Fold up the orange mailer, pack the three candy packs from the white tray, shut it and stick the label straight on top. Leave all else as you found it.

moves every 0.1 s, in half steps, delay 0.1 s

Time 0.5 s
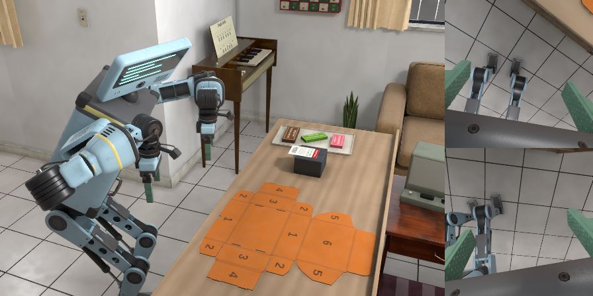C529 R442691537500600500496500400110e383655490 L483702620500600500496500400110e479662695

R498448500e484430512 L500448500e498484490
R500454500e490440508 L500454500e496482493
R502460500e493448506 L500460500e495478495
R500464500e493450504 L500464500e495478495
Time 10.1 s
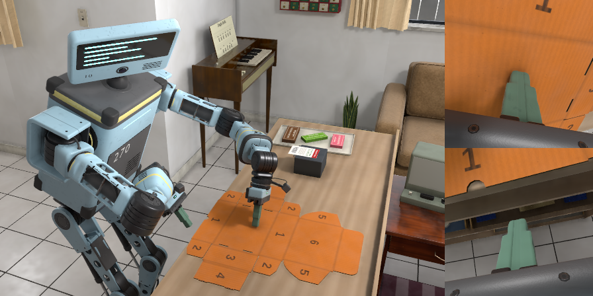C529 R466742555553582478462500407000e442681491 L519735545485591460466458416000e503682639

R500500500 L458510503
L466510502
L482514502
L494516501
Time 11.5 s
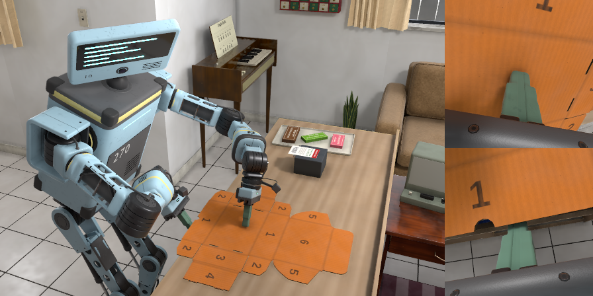C529 R469741551554582480465500406000e440678487 L514736545485590460466457416000e503683641

R506472499
R507464496e505472495
R515456495500500500500e506464490
R525452490e504462489
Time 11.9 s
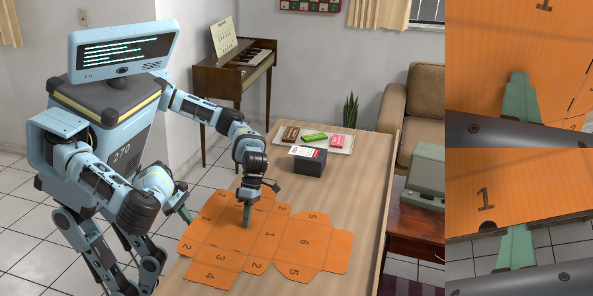C529 R469735551554582480465500406000e441673485 L514735545485590460466457416000e503683641

R534452486
R544456484503500497500
R551464480515500493500
R558474477526500488500
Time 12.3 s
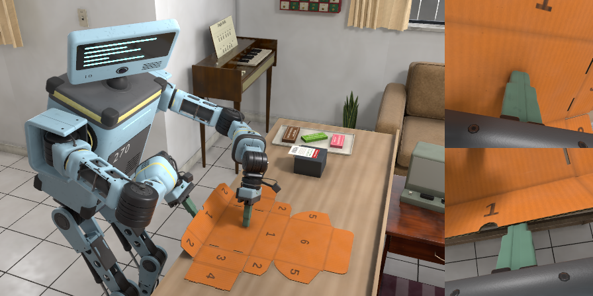C529 R476725549554582483465503406000e438667480 L515736545485590460466457416000e503683641

R562488476532500487500e447496448
R562498476534500486500e445504455
R560512476533502484500e444520461
R556524477531502485500
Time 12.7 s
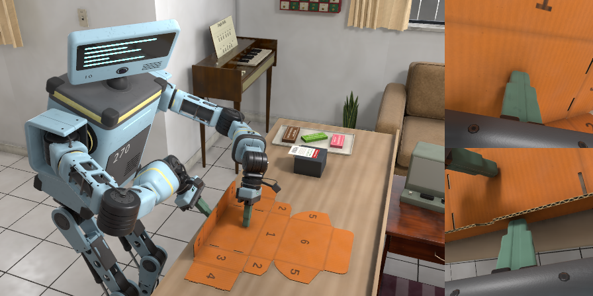C529 R490723544562578504467532411000e427668470 L515736545485590460466457416000e503683641

R543532480526500488500
R531530485521500491500
R518522490511500495500
R508512492
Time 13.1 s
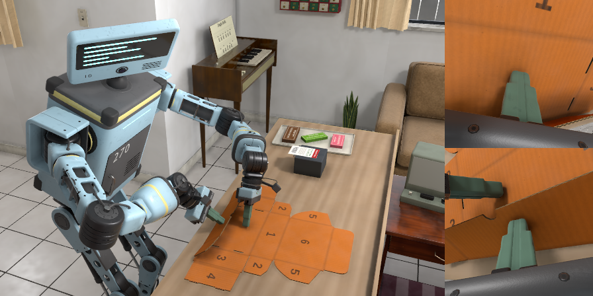C529 R495727542568572517470547417000e420673467 L515736545486590460466457416000e503683641

R494498499502502502500 L494516501
R473482506504502499500
R444476506506502499500e471494482
R424478500508502498500e456494475
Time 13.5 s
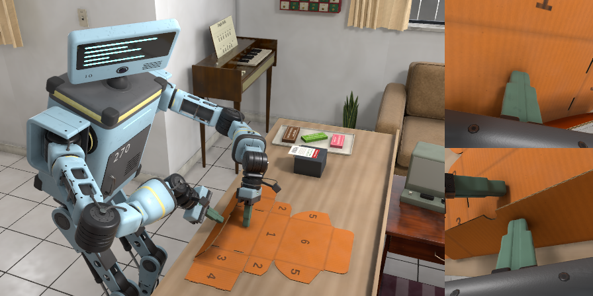C529 R491724543568571518470549418000e416672465 L515736545485590460466457416000e503683641

R419488487508498500500
R422502472510494506500
R438514450516488515500
R457520436519480522500
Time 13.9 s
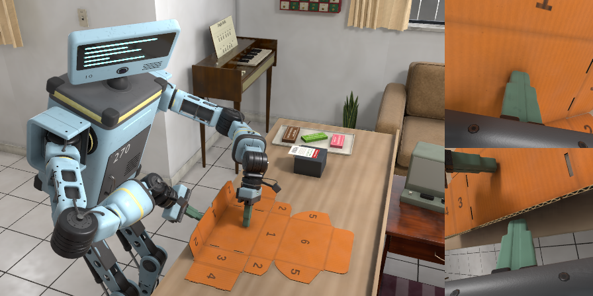C529 R474723539565571525471554421000e397669457 L515736545485590460466457416000e503683641

R474516440519482520500e432438478
R483510451516486517500e459446489
R486510454514486515500e468460493
R486512456513488513500e472478496
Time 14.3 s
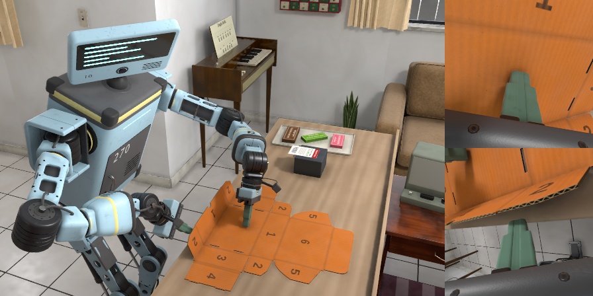C529 R468726526551575542473560425000e385658454 L515736545485590460466457416000e503683641

R484512456511488514500e473496498
R485510460511488514500e473510500
R491504477508492508500
hold
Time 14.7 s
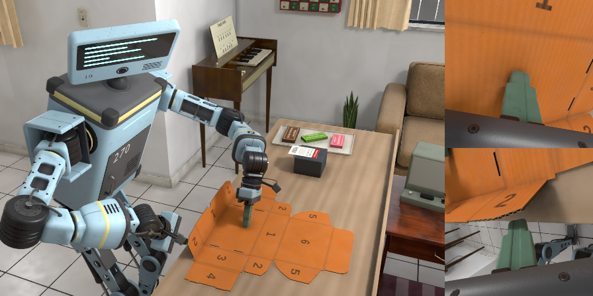C529 R465728517539575553473565429000e380658453 L515736545485590460466457416000e503683641

hold
hold
R518500488500498500500
R538496477
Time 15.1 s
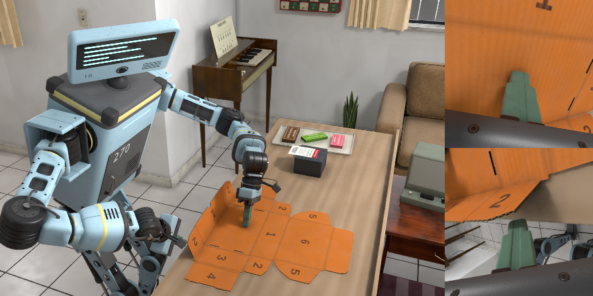C529 R466728516539575553474564428000e381658453 L515736545485590460466457416000e503683641

R556488477502498502500
R566480481
R571480498
R570482519
